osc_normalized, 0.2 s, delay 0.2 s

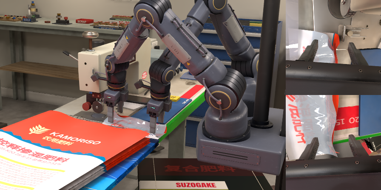R 331 89 24, 14 -22 -97, -3 -97 22, 68. L 502 90 39, 13 -22 -97, -3 -97 22, 68. Base. Camera -225 1556 586, 37 -89 -28, -92 -39 2

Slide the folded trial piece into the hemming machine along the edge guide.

[-0.002, 0.001, 0.111, 0.012, 0.010, -0.003, 0.10, -0.010, -0.006, 0.098, 0.056, 0.023, 0.006, 0.28, 0.000, 0.000, 0.000]
